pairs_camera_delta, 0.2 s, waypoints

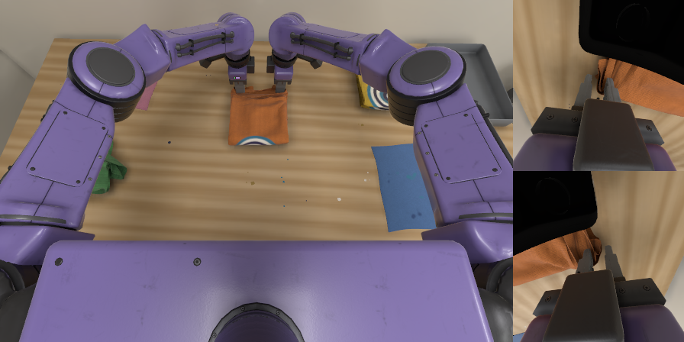R 75 -276 777, 0 23 97, 2 -97 23, 26. L -51 -276 777, 0 23 97, -1 97 -23, 26. Base. Head 0 68. Camera 652, 0 -37 -93

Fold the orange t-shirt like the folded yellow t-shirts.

R: position x=+1 y=-16 z=-2 rotation rx=+5.5 ry=+0.0 rz=+0.0 | L: position x=+0 y=-16 z=-2 rotation rx=+5.5 ry=+0.0 rz=+0.0 | base forward=+0 left=+0 turn_left=+0.0
